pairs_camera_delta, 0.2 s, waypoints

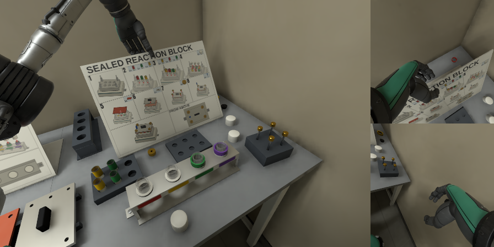R 367 63 135, 8 78 62, 50 -57 65, 46, tips 15 16 124, 24 77 125, 6 77 125, -10 40 66, -21 39 59. L -118 -235 538, 51 77 38, 30 25 -92, 34, tips 16 -25 123, 21 -73 125, 4 -75 125, -12 -76 122, -28 -77 109. Base. Head 22 25. Camera 392, -9 -78 -61

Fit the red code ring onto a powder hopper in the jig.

R: position x=+0 y=+0 z=+0 grip=-1 thumb thumb_x=+0 thumb_y=+1 thumb_z=+0 middle middle_x=+0 middle_y=+0 middle_z=+0 ring ring_x=+0 ring_y=+0 ring_z=-1 little little_x=-1 little_y=+0 little_z=+0 | L: position x=+3 y=+13 z=+2 rotation rx=-0.1 ry=+0.2 rz=-0.1 grip=+1 thumb thumb_x=+0 thumb_y=+3 thumb_z=+1 index index_x=+0 index_y=+1 index_z=+0 middle middle_x=+0 middle_y=+1 middle_z=+0 ring ring_x=+0 ring_y=+0 ring_z=+0 little little_x=+0 little_y=+1 little_z=+0 | base forward=+0 left=+0 turn_left=+0.0
